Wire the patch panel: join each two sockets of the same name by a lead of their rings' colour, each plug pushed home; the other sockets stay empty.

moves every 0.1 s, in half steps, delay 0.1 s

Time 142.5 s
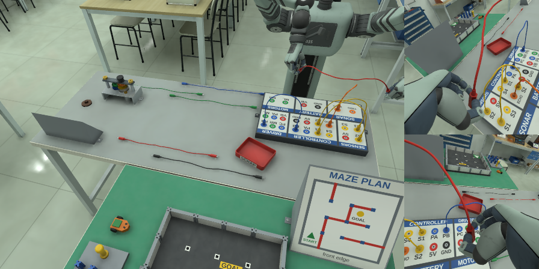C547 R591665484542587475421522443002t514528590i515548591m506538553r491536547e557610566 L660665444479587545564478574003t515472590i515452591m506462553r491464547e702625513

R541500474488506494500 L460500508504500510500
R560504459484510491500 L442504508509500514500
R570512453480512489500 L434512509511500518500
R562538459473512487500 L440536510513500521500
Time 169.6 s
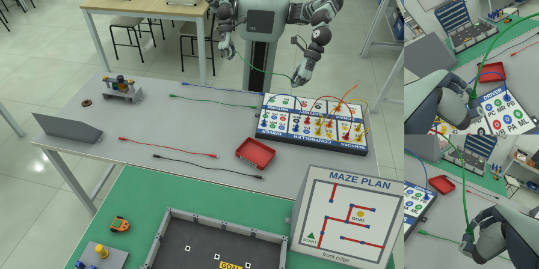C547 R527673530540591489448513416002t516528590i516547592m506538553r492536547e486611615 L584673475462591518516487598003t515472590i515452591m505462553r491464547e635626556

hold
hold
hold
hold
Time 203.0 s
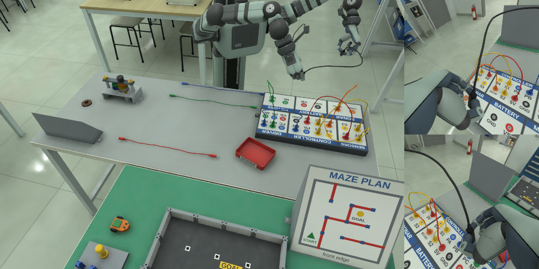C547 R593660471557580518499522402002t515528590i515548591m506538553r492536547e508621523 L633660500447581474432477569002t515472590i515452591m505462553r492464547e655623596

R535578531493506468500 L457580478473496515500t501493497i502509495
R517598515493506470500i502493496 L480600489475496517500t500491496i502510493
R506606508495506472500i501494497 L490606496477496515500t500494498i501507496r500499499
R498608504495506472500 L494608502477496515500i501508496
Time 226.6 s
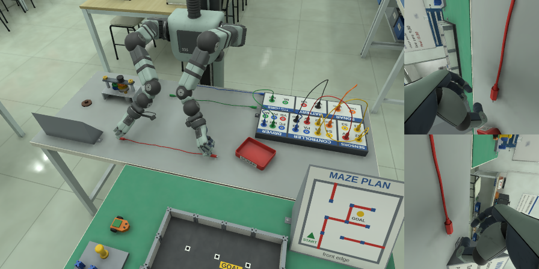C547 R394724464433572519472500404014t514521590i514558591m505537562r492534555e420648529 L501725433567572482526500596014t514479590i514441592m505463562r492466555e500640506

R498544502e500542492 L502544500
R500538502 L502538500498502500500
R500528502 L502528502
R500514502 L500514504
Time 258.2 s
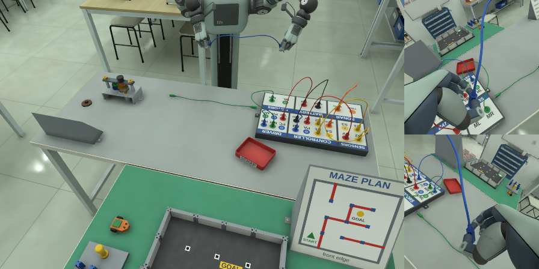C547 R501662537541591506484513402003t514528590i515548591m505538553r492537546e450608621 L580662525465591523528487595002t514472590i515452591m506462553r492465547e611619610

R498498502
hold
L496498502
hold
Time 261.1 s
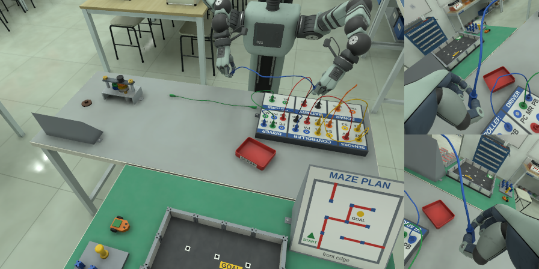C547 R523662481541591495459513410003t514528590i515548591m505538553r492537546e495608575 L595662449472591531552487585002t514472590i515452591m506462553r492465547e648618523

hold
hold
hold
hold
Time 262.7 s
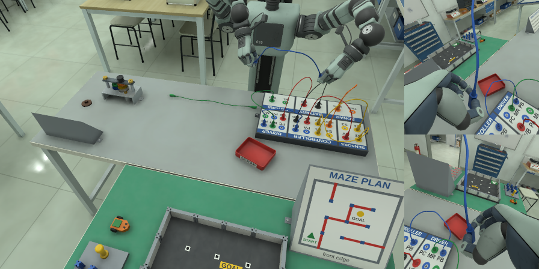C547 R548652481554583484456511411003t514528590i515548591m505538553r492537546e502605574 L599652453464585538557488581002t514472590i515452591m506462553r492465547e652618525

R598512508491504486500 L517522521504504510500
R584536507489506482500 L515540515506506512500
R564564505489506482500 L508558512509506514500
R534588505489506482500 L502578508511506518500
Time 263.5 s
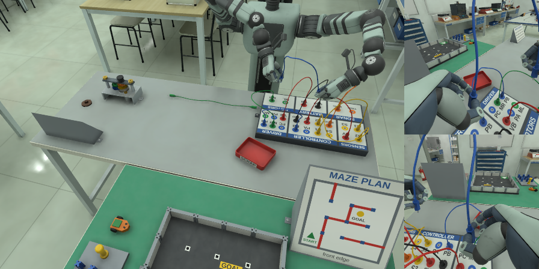C547 R574677481568565468450509414003t514528590i515548591m505538553r492537546e507616558 L603678458451570552566490575002t514472590i515452591m506462553r492465547e667638520

R502600504490504488500 L500602504513508519500
R502600504490504492500 L500602502509508518500
R500600504488504494500 L500600502505506518500
R500588502486502499500 L498588502499504516500
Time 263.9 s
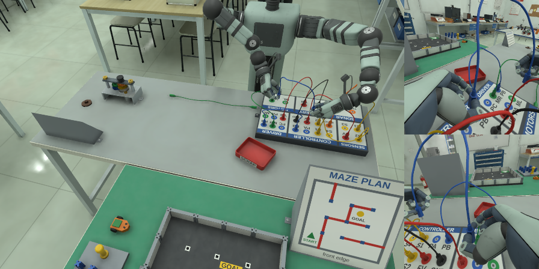C547 R575696481572559462449507414003t514528590i515548591m505538553r492537546e507625550 L603697458446559560571493570002t514472590i515452591m506462553r492465547e668651516

R500574502486500505500 L498574504492502512500
R498552502488500506500 L498552504490500508500
R498536504490500504500 L500536504494498506500
R498516504 L500518504
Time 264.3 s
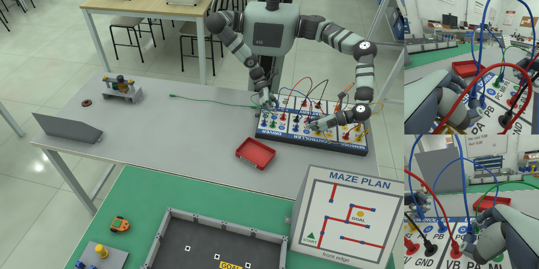C547 R575713481570556456448497415003t514528590i515548591m505538553r492537546e510638542 L603714458442556559572503569002t514472590i515452591m506462553r492465547e667665515

R498504502 L498504502498500502500
hold
L498498504
hold
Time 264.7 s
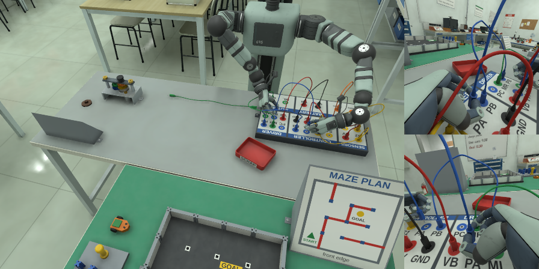C547 R575715481570556455448496415003t514528590i515548591m505538553r492537546e510639542 L603715458441556559572504569002t514472590i515452591m506462553r492465547e667666514

hold
hold
hold
hold
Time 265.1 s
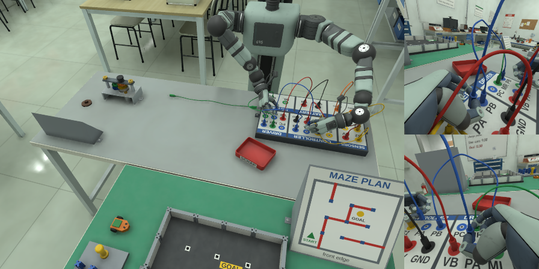C547 R575715481570556455448496415003t514528590i515548591m505538553r492537546e510639542 L603716458441556559572504569002t514472590i515452591m506462553r492465547e667666515

hold
hold
R496508502500500502500 L500508502502500498500
R494518502 L500516502502500496500
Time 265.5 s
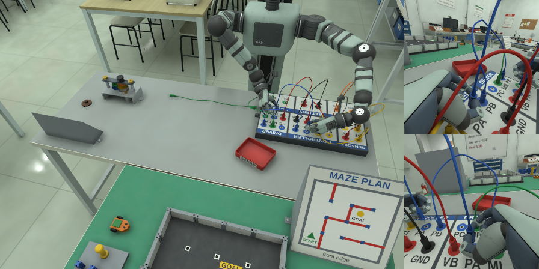C547 R575715481570556455448496415003t514528590i515548591m505538553r492537546e510639542 L603716458441556559572504569002t514472590i515452591m506462553r492465547e667665515

R496518502 L500516502
R498512502 L500510502
R498510502 L500510502t501491496i502509495r500499499
R498510502 L498512504t501489495i502511494
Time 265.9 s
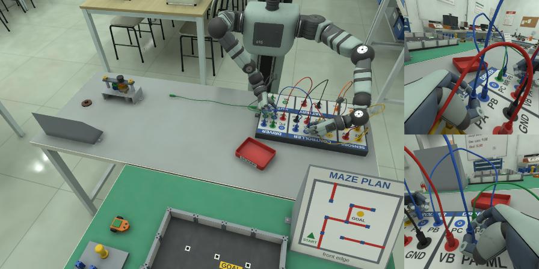C547 R574718481569556455448496415003t514528590i515548591m505538553r492537546e511641541 L604719458442556559572502569002t514472590i516452591m506462553r492464547e666667514

R500512502 L498514504t501488494i502512493
R500514502 L498514504t502486493i502514492
Rt500508496i502492496 Lt502484492i501515491
Rt500510495i502491495 L498508502t502483491i502516489
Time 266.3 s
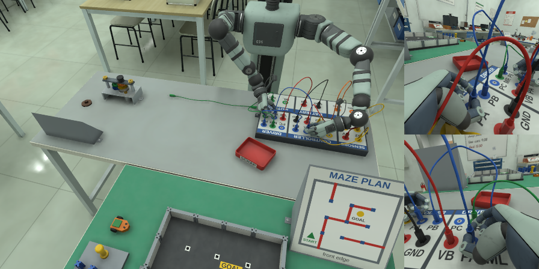C547 R574720481569556455448495415003t515528590i515548591m505538553r492537546e512642541 L604721458442557559572502569002t515472590i516453592m506462553r492464546e665668514

Rt500512494i502489494 Lt502482491
Rt500513493i501488492
R498502502t501515492i502487491 Li503517488
Ri502486491 L498504504
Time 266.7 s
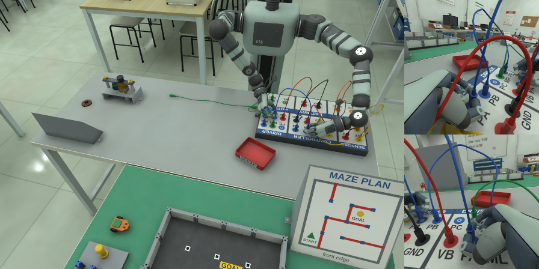C547 R574720481569556455448496415002t515528589i517548591m505538553r492537546e512642541 L604721458442557559572502569001t516471590i516452592m506462553r492463546e665668513

hold
hold
R500506504505500514500 L500506504490498496500
R502508504509502526500 L500508506480498491500
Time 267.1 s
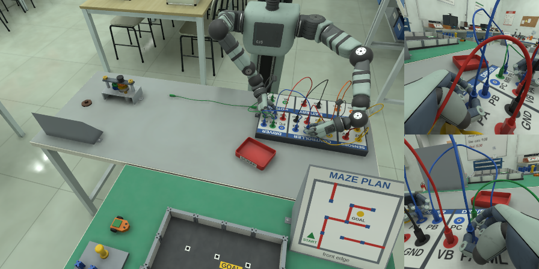C547 R574720481569557455448495415002t515528589i516548591m505538553r492537546e512642541 L603721458442557558572503569001t516471590i516452592m506462553r492464546e665668513

R500510504511502528500 L500510506475498487500
R498512504511502524500 L502512504479498483500
R496514504513502523500 L502514502481498479500
R496516504513502521500 L502518504483498481500
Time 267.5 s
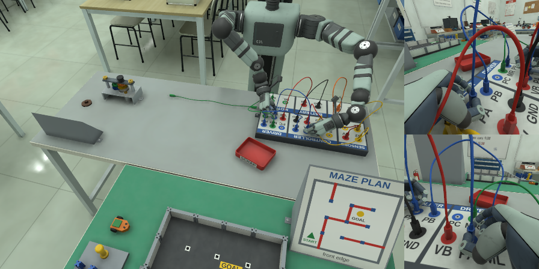C547 R574722481557571459448492415002t516529589i516548591m505538553r492537546e515641540 L604722458448571547572507569001t517471590i516452592m506462553r492464546e668662515

R496522504506500508500 L502522504496498492500
R496526504498500494500 L504526502508500504500
R496524504498500492500 L504528502510500506500
R494524504 L502524502
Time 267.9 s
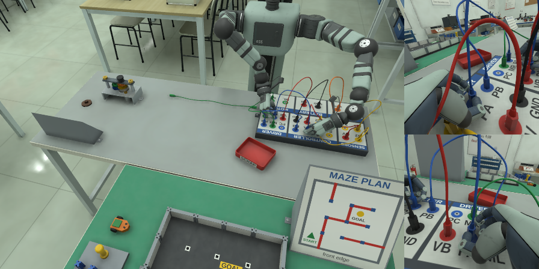C547 R574723481555573459448492415001t517529589i516548591m505538553r492537546e517641540 L604724458450574545573507568001t518471589i516452592m506462553r492464546e667660515

R496524504
hold
hold
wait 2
R496508504t499507497i501492495 L502510502t498486493i502516490m500500501r500501501
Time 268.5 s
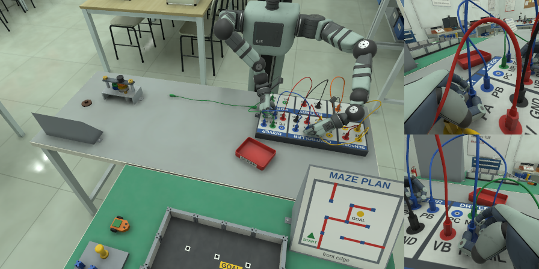C547 R574724481556572459448492415001t518529588i516548591m505538553r492537546e517642539 L604724458449573545572508568001t519471589i516452592m506462553r492464546e667662514

R494498504t500500501i500499500 L502498504t497493497i501508495m500501504r500501504
R494496504t500499500i500501500 L502496504t496501501i499498499m500500505r500502506
R496496504500500500500i500500499 L502496504t496502501i499497499m500501507
R494492506i500500499 L502486502496500496500t496505501i498493500m500501506r500501505
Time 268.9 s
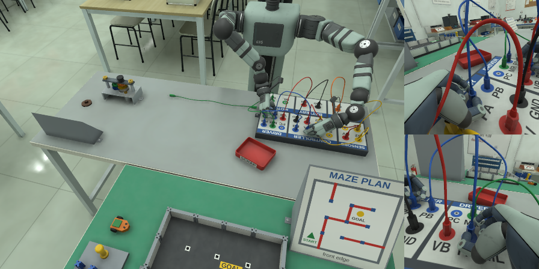C547 R574723481555573460448493415003t518528589i516549592m505538553r492537546e517641540 L604724458450573546572506569001t518471590i516451592m506463556r492465550e668661515

R490486508t500500499i500500499 L502472500490500490500t497509502i499490500r500501505e510478508
R483472515t500496501i500504500 L506456498481498485500t498510501i499492500e510456512
R477460519t498491502i499509500m500499504r500498503 L510444496477498477500t499505500i499497500r500500501e507440514
R475452521t497492502m500498506r500497505 L512436492473498473500t500501499
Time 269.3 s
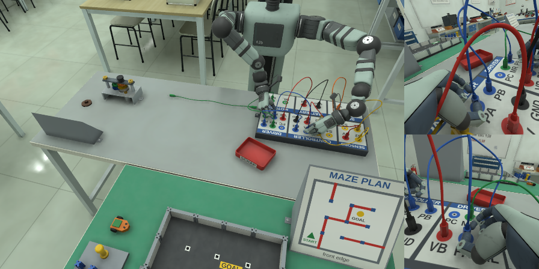C547 R572721482555573460448493415005t518527588i516551591m505538553r492537546e515639541 L605719457454579541572506569014t514479592i514441592m506464562r492466556e670655517

R477448519502500502500t497497501i499505500m500499507r500498506 L512434490473496473500t501498499i500501500
R483438513504502508500i499501500m500500505r500499505 L508422492475494473500
R488428510509502514500t499501500m500501504r500500504 L506406498477494473500
R490420508511504518500 L502394502477494473500
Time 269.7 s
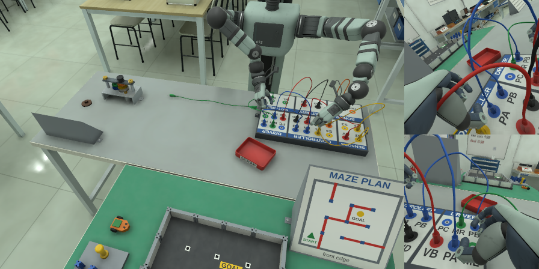C547 R567708486553576461448493415015t515520590i515559591m505536560r492534553e511626548 L608703453472594521571506570014t514480590i514441592m506464562r492466556e671637523

R486418511513504519500t499500500r500500502 L498390506479492473500
R469424519517506523500 L484392511479492473500
R445438532519506527500e490450546 L473402515481492475500e465436523
R424460545519506527500 L463422520483494477500
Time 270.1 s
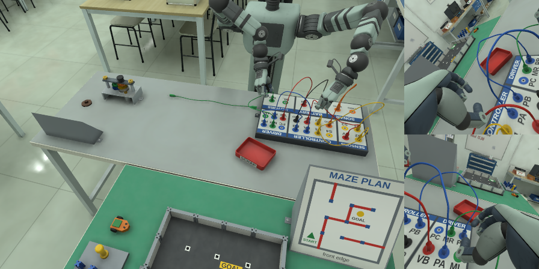C547 R562692489539587469446494416015t514520590i514558591m505537562r492534555e512613558 L608681454489599504568504573014t514479590i514442592m506464562r492466556e666622530

R412482552519504525500 L459444522487496481500
R408492554519504525500 L457462522489496484500
R408494554517504523500 L459470522489496486500
R410496554517504523500 L459474522491496486500
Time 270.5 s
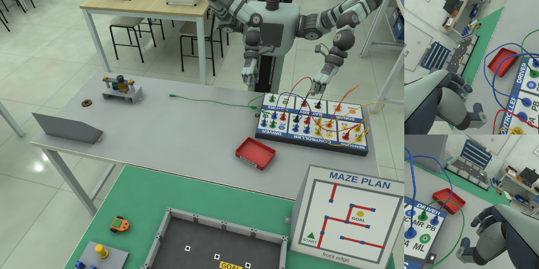C547 R544688500522596480444496417015t514520590i514558591m505537562r492534556e505607568 L600670458502600495566503575014t514479590i514442592m506464562r492466556e659613533

R408496556519504523500e464490538 L457474524492496488500
R408496556519504525500e465494535 L455482524492498488500
R408498554519504523500 L457490522492498488500
R408498554517504523500 L459498522494498488500
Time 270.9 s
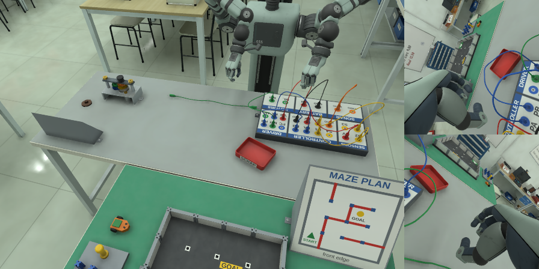C547 R524688512505600493443497418015t514520590i514558591m505537562r492534556e497605577 L591665462511599488564502576014t514479590i514442592m506464562r492466556e650607535

R408498554517504523500 L459500522494498488500
R410498556519504523500 L459500522492496490500
R410498554519504523500 L461498522492496490500
R410498554519504525500e489492532 L461498522494498490500
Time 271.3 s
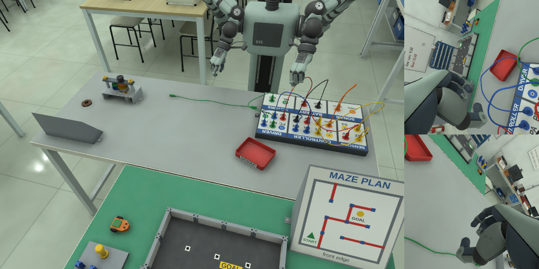C547 R507688523491599505441499419015t514520590i514558591m505537562r492534556e493605583 L584665465518597484563501578014t514479590i514442592m506464562r492466556e643605537

R412500552519504523500e493492530 L461498522494498488500
R430498543515504519500e493496524 L469500517494498490500
R449498532511502514500e499496516 L477500513496498494500
R473498519e502496510
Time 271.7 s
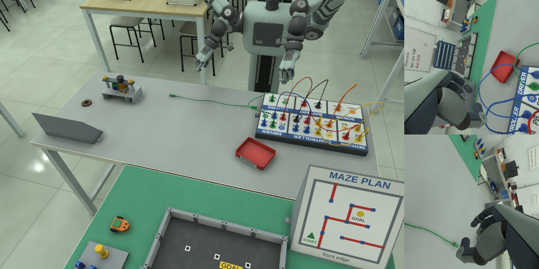C547 R488688534475595519439500421015t514520590i514558591m505537562r492534556e491603591 L575665470527594479562500579014t514479590i514442592m506464562r492466556e632602539

R492498506502500504500
L504500502
hold
hold
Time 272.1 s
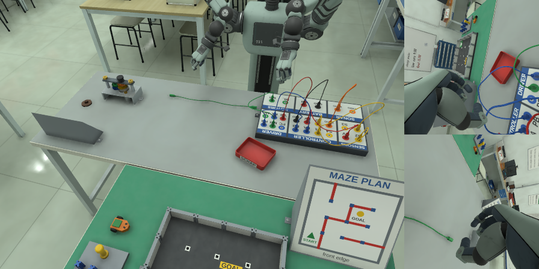C547 R485687536473594521439500421015t514520590i514558591m505537562r492534556e491603592 L575665470527594479561500579014t514479590i514442592m506464562r492466556e631602539

hold
R502500502 L502498502
R504500502
L504498502
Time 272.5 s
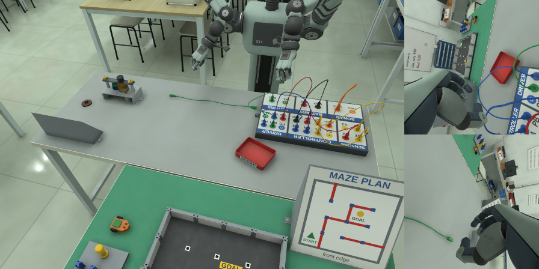C547 R485688536473594521439500421015t514520590i514558591m505537562r492534556e491603591 L575665470527594479561500579014t514479590i514442592m506464562r492466556e631602539

hold
L502498502
hold
B499498502
B496491508
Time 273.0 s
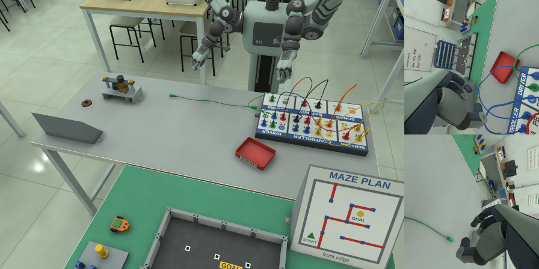C547 R486688536473594521439500421015t514520590i514558591m505537562r492534556e491603591 L575665470527594479561500579014t514479590i514442592m506464562r492466556e632602539

B492481517
B489470526
B486461533
B482453540
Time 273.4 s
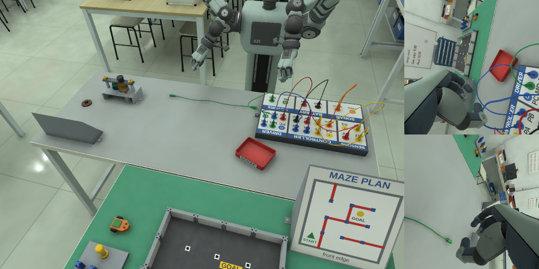C547 R483687536471594519443500418015t514520590i514558591m505537562r492534556e483603592 L576665475528594481557500582014t514479590i514442592m506464562r492466556e627602550

B480446546
B478440552
B478437555
B477435556
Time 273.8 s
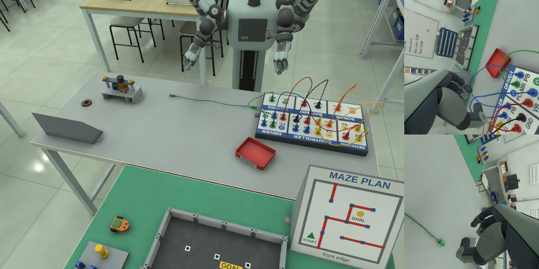C547 R474687537469594515455500411015t514520590i514558591m505537562r492534556e466603592 L574665490530594485545500589014t514479590i514442592m506464562r492466556e614602572

B477434556
B477435556
B478439554
B480443549
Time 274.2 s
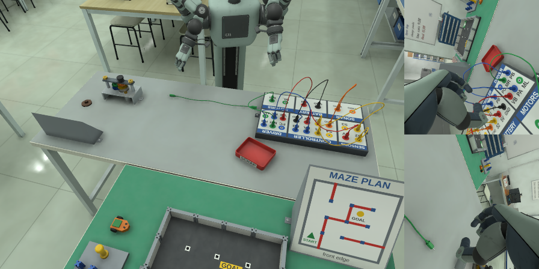C547 R463688536467594510471500404015t514520590i514558591m505537562r492534556e447603589 L570665506533594490530500596014t514479590i514442592m506464562r492466556e596602593

B482449544
B484457538
B487466530
B490475522
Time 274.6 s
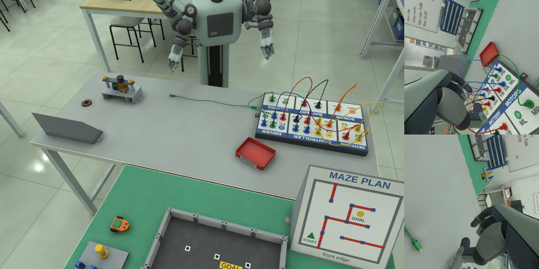C547 R456688534467594506482500402015t514520590i514558591m505537562r492534556e436603586 L565665516534594494519500598014t514479590i514442592m506464562r492466556e585602604

B494485513
hold
hold
hold
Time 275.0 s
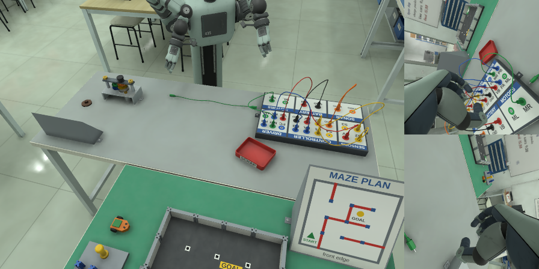C547 R453688533466594505486500401015t514520590i514558591m505537562r492534556e431603584 L563665520534594495514500599014t514479590i514442592m506464562r492466556e579602608

hold
hold
hold
hold
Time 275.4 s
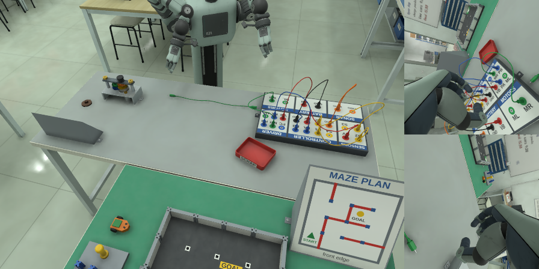C547 R454688533466594505486500401015t514520590i514558591m505537562r492534556e431603584 L564665520534594495514500599014t514479590i514442592m506464562r492466556e579602608

hold
R492498512500502506500 L494500492500500498500
R483500523500504512500 L481500479500502494500
R483506523502504512500 L462510460497504486500
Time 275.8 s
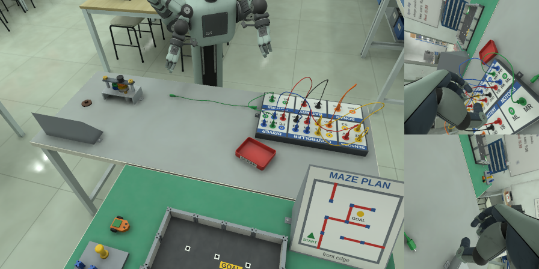C547 R453688534465593505485500401015t514520590i514558591m505537562r492534556e432602585 L563665519534594495514500599014t514479590i514442592m506464562r492466556e578602608

R489516514502504512500e540492494 L452528448497506480500
R492532508503506516500e567492481 L460558458495506478500
R496546508503506520500e587502464 L479584477495506478500
R500550510503506520500e592512458 L496596492495506480500
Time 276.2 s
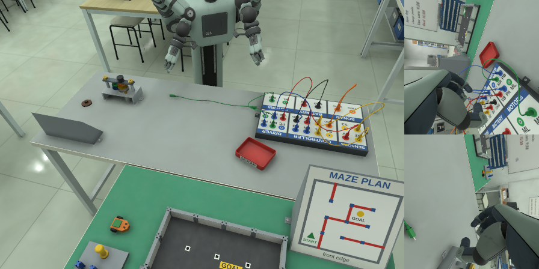C547 R450691537456589508482500402015t514520590i514558591m505537562r492534556e440601583 L555671510545589492518500598014t514479590i514442592m506464562r492466556e566605598

R500548510503508520500e595518462 L500600500495506480500
R496546508505508520500e589528462 L498598504495506480500
R496548508505506520500e589536464 L498598504495506480500
R494554508505506520500e591546464 L498598500495504482500
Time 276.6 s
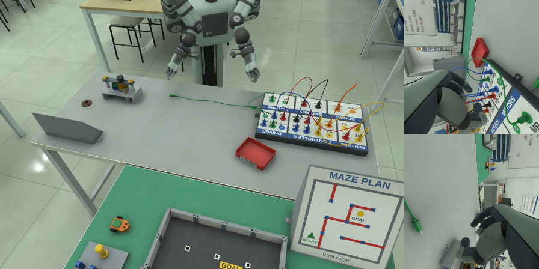C547 R449701539444582513477500403015t514520590i514558591m505537562r492534556e459604575 L555692509557581487522500598014t514479590i514442592m506464562r492466556e559613589

R496560506505506518500e582558461 L500598500495504484500
R498562506503506514500e564564457 L500592502498504488500e478566455
R500558504502504510500e544564458 L500580502498502492500e498566460
R500550504 L500560502e505556468
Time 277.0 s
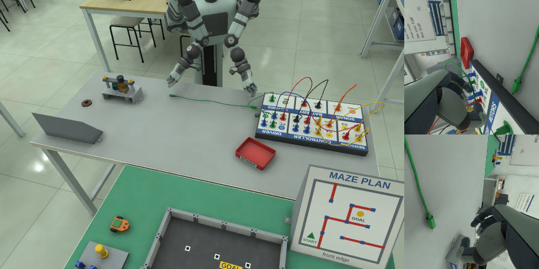C547 R448714540435573519473500404015t514520590i514558591m505537562r492534556e476615567 L554712509566573483525500597014t514479590i514442592m506464562r492466556e552625580

R500540504 L500542502
R500522504 L500522504
hold
hold
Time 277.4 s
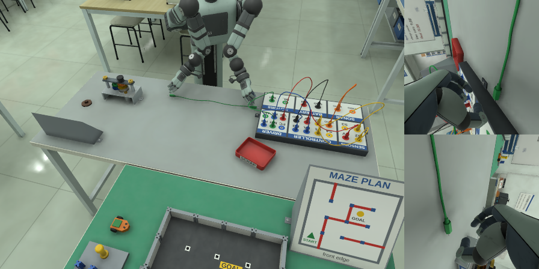C547 R448722540433572520472500404015t514520590i514558591m505537562r492534556e480624562 L554722509567572482525500597014t514479590i514442592m506464562r492466556e553633576

R500498502
hold
hold
L500498500
L502498500
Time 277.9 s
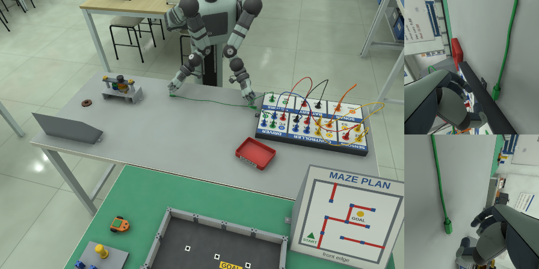C547 R448722540433572520472500404015t514520590i514558591m505537562r492534556e480624562 L554722509567572482525500597014t514479590i514442592m506464562r492466556e553633576

hold
hold
hold
R498518502 L500518504500502498500
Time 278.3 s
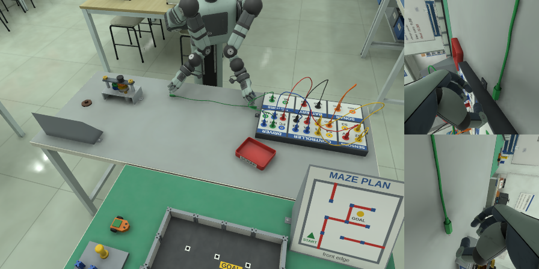C547 R448722540433572520472500404015t514520590i514558591m505537562r492534556e480624562 L555722508567572482525500597014t514479590i514442592m506464562r492466556e553633576

R498536502 L500536506500504498500e507534486
R498546500498500500500 L500546504e517544481
R500542500 L502542502e513542483
R500532502 L500534502
